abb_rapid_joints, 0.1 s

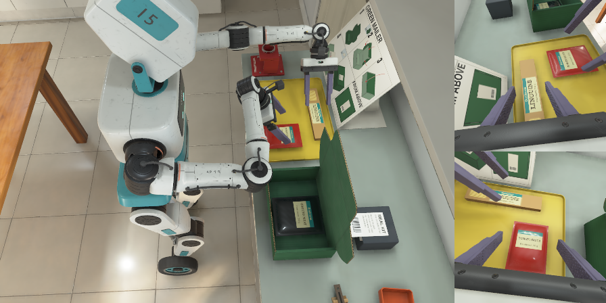R joints 76 0 -83 95 -136 98 88, 487 78 79, 53 0 -85, 1 -100 1, 128. L joints 73 24 -52 33 -84 91 -85, 630 183 76, -1 -65 -76, -100 1 0, 70. Torso joints 375. Base. Camera 288 -706 1179, -1 53 -85, 100 -4 -4
T_ROB_R: MoveAbsJ [75.6,-0.2,-83.5,95.1,-135.9,98.4,88.4], vmax, fine, tool0;
T_ROB_R: g_MoveTo 127.7;
T_ROB_L: MoveAbsJ [73.3,23.6,-51.5,33.4,-84.3,90.8,-85.4], vmax, fine, tool0;
T_ROB_L: g_MoveTo 69.6;
Set_torso [374.7];
Set_base [0.0,0.0,0.0];

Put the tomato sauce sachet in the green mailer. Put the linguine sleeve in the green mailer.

T_ROB_R: MoveAbsJ [75.4,-0.8,-83.6,94.4,-136.4,98.2,89.0], vmax, fine, tool0;
T_ROB_L: MoveAbsJ [73.3,23.8,-51.6,34.0,-84.5,90.6,-84.9], vmax, fine, tool0;
T_ROB_L: g_MoveTo 72.7;
Set_base [0.0,0.1,0.0];
